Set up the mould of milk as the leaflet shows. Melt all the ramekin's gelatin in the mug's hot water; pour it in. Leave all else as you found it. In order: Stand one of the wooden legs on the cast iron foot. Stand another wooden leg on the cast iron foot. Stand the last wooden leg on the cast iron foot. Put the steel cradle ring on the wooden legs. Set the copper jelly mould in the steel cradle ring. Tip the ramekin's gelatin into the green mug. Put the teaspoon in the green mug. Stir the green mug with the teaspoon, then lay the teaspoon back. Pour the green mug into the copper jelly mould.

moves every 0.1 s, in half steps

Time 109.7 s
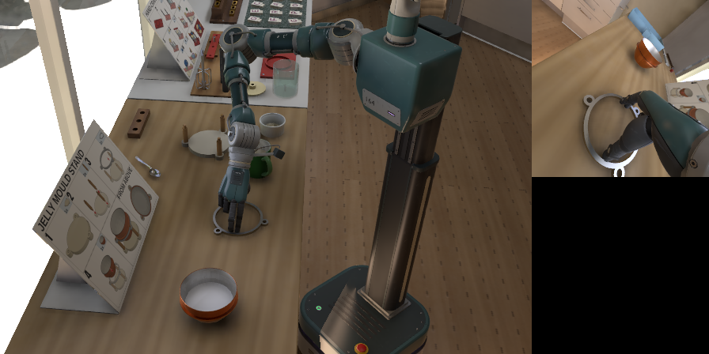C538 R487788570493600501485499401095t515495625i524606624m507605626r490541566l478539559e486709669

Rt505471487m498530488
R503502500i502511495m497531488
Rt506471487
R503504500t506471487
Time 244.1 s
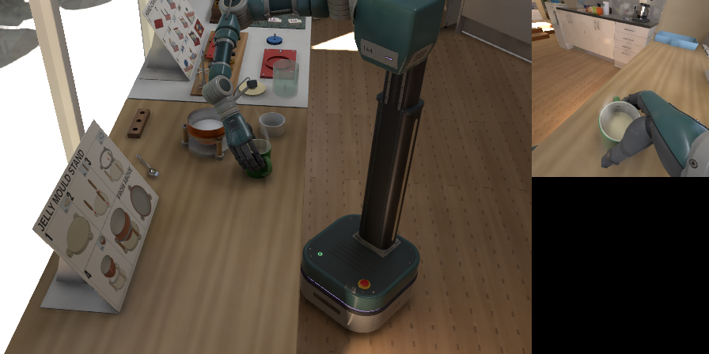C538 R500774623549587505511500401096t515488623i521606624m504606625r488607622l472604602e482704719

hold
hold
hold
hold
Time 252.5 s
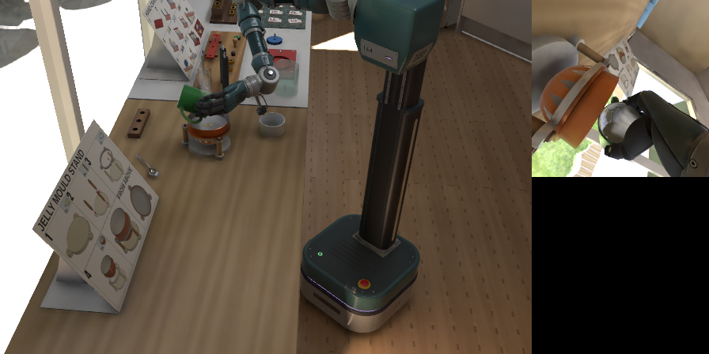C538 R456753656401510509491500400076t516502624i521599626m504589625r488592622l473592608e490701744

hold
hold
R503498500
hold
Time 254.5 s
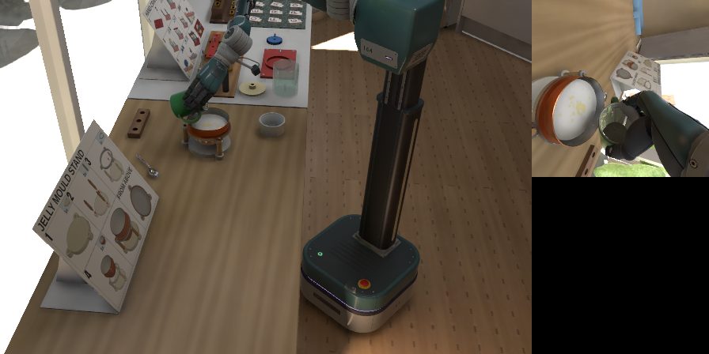C538 R452750657437577506491500400076t514503624i522599626m504589625r488592622l473592608e497690756

R524462482496498465500
R541460471498494463500
R553464462498494460500
R558472460498492460500
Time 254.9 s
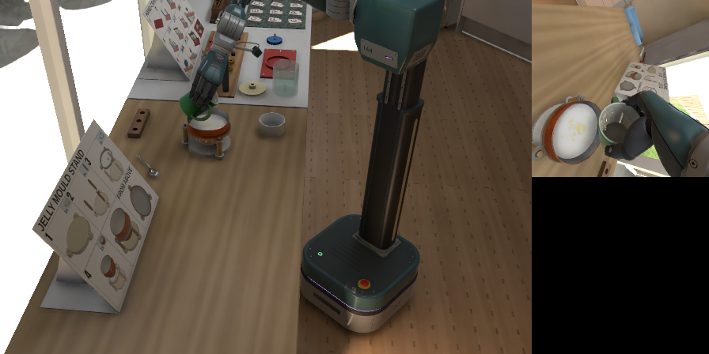C538 R460743650460592503494500400076t515503624i521599626m504589625r488592622l473592608e495689754

R558480460498492460500
R558490460499494459500e478494469
R557496458499494459500e476494464
R557508458500492460500e475498463
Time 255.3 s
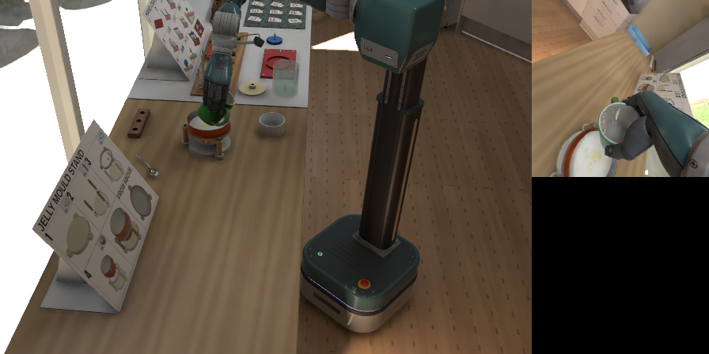C538 R473742642487599500500500400076t515503624i521599626m504589625r488592622l473592608e491688747

R556518460500492460500e478504460
R556530460500494460500
R557540458502494459500
R557552458502494459500
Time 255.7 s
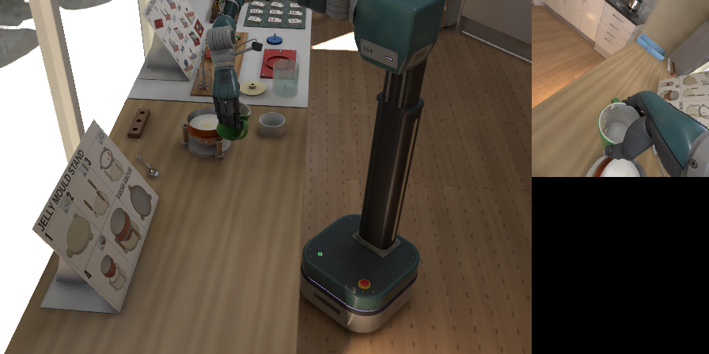C538 R485749633516599502505501400076t515503624i521599626m504589625r488592622l473592608e486690738

R556562457502494459500
R556572460502494462500
R556576460502492462500
R546574467502494467500e491548442
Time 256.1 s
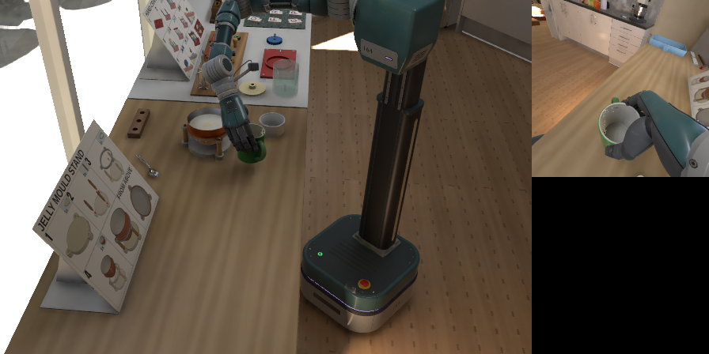C538 R496764625543590505510500401076t514503624i521599626m504589625r488592622l473592608e483698726

R534568475502496476500t505544492i498481502e496544453
R519550487e500530475
R510532496500500497500e502520487
R503514500e500506494
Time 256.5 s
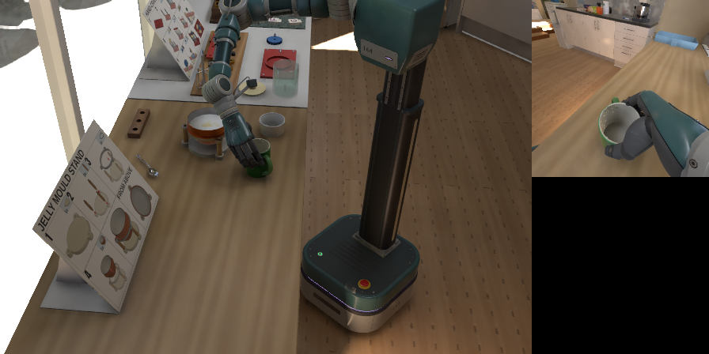C538 R500774622550587506511500401076t515503624i521599626m503589625r488592622l473592608e482704719

hold
R503502503500500500500
hold
hold
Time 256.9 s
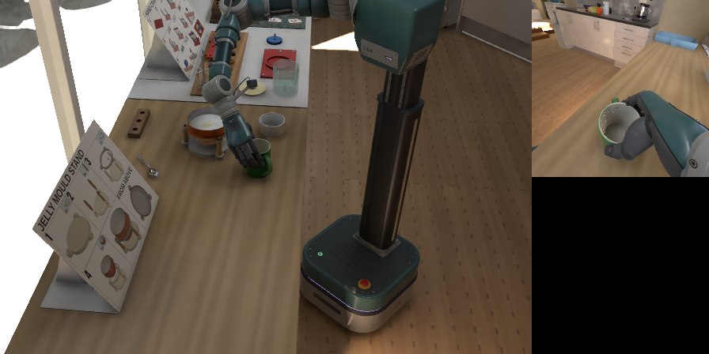C538 R500774622549587505511500401076t516503624i521599626m503589625r488592622l473592608e482704719

R503498500
hold
hold
hold
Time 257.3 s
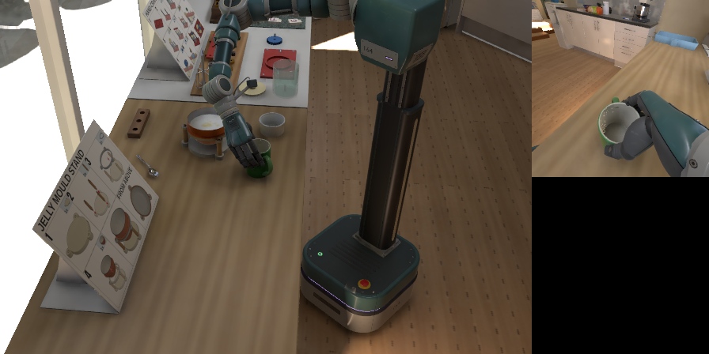C538 R500774622549587506511500401076t516503624i521599626m503589625r488592622l473592608e482704719

R503498500
hold
Rt502544492i499481502m501494499
hold
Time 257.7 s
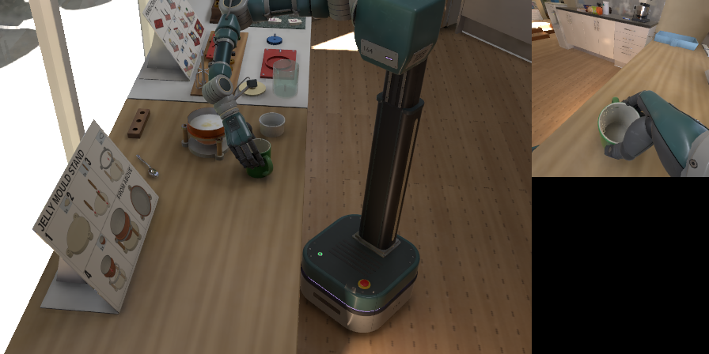C538 R500774622550587506511500401076t515503624i521599626m504589625r488592622l473592608e482704719

Rt502542493i499484502
R503500500t501521500i499492502m500497500l500501500
R503504503t501500500i499500500m500500501
Rt501499500i500501500m500501501r500501500
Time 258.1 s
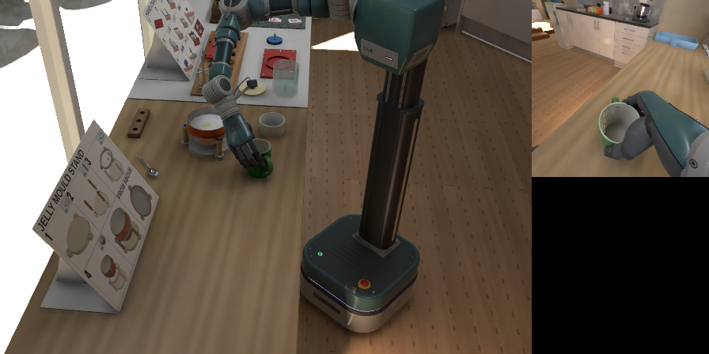C538 R500774622549587506511500401079t516501624i521600626m503590625r488592622l473593608e482704719

Rt500499500i500501500m500501500r500502500l500501499
Rt500499500m500502500r500503500l500502499
Rt499498500m500503500r500504500l500503499
Rt499488499i500502499m500511500r500509500l500506497
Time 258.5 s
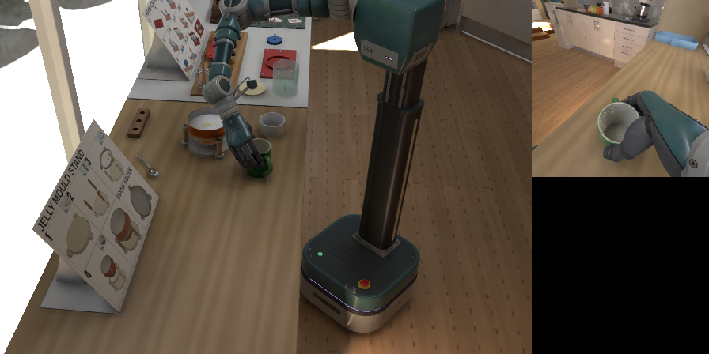C538 R500774622550587506511500401084t516498624i521601626m503593626r488596622l473596607e482704719

Rt499487498i500504498m500513499r500508500l499509496
Rt500492499i500506498m500510500r500507500
Rt500499500i500507498r500504500
hold
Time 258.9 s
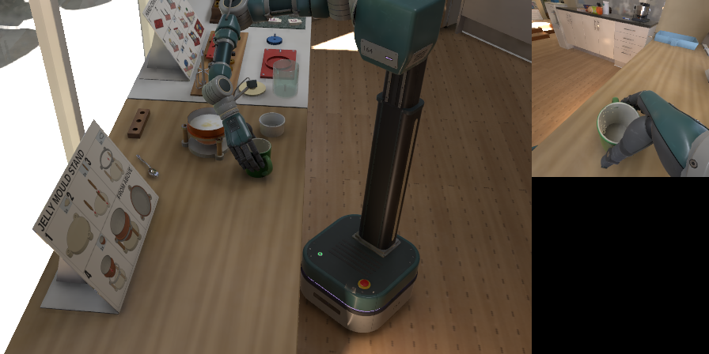C538 R500774623550587506511500401096t515487623i521606624m503605626r488605622l472602603e482704719

Rt500502501i500501500m501500500
hold
hold
Rt500502501
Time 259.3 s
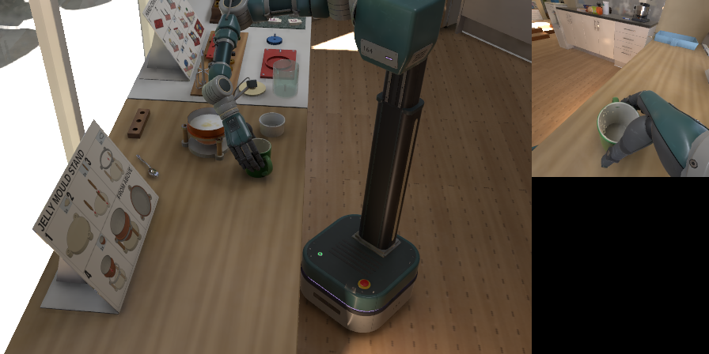C538 R500774623550587506511500401096t515488623i521604625m504605626r488606622l472603603e482704719

hold
hold
hold
R500482500
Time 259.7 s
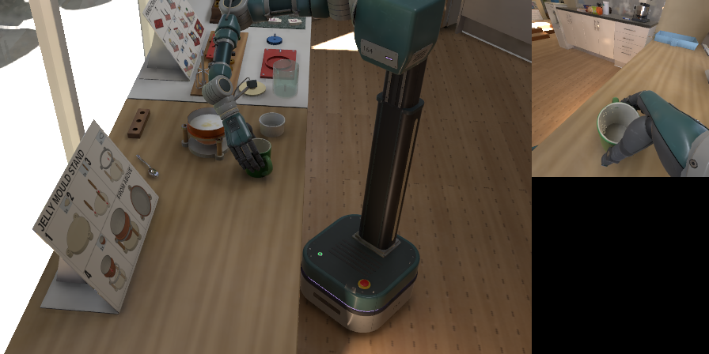C538 R500774623550587506511500401096t515489623i521604625m504605626r488606622l472603603e482704719

R497462500i500501500
R497440503
R501432507
R517434526
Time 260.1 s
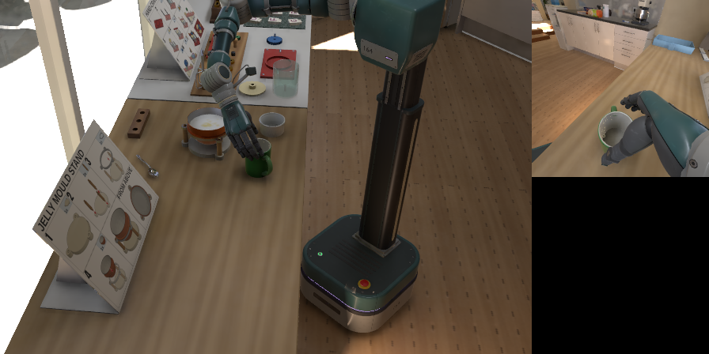C538 R499762623549587505511500401096t515490624i521605624m504605626r488606622l472603603e482701722

R535442544t500499500
R547446560i500499500e516468568
R555446564e521466570
R552448561
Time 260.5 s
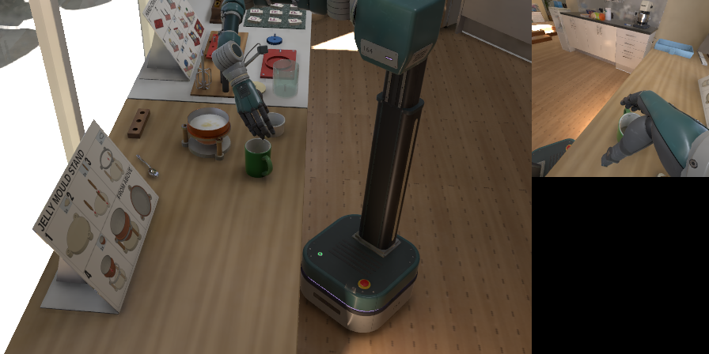C538 R508751636549587505511500401096t515489623i521604624m504605626r488606622l472603603e485694734

R549454556
R538464544
R527474530
R514486514
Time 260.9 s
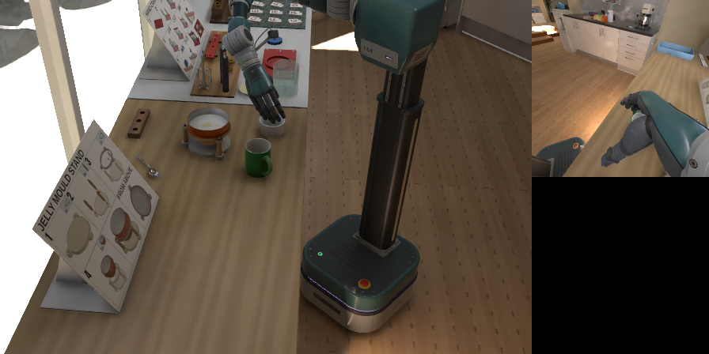C538 R515744644549587505511500401096t515489623i521604624m504605626r488606622l472603603e490691745

hold
hold
hold
hold
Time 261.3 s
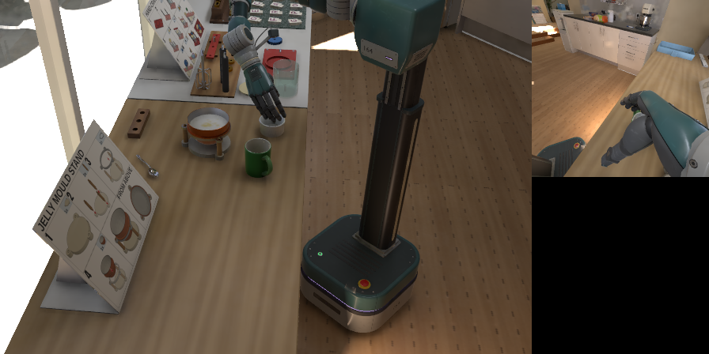C538 R515744644550587506511500401096t515489623i521604624m504605626r488606622l472603603e490691745

hold
hold
hold
hold
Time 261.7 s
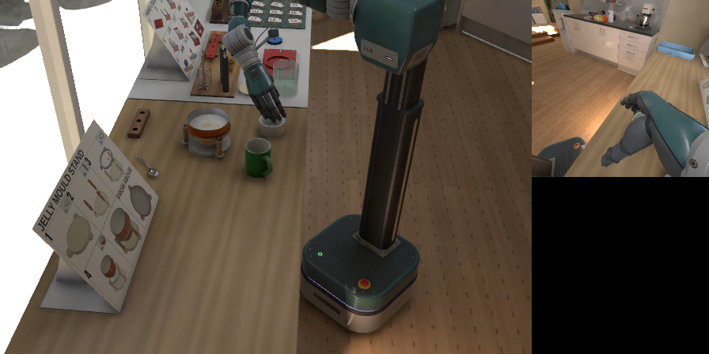C538 R515744644550587506511500401096t515489623i521604624m504605626r488606622l472603603e490691745

hold
hold
hold
hold
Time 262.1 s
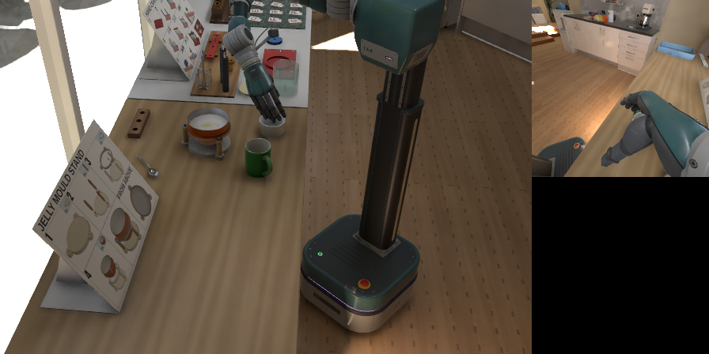C538 R515744644550587506511500401096t515489623i521604624m504605626r488606622l472603603e490691745

hold
hold
hold
hold
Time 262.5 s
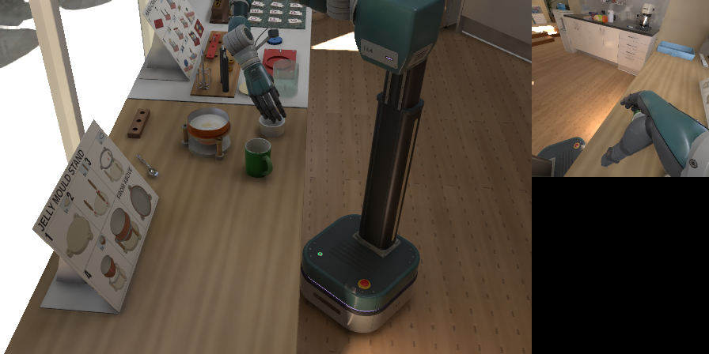C538 R515744644550587506511500401096t515489623i521604624m504605626r488606622l472603603e490691745

done
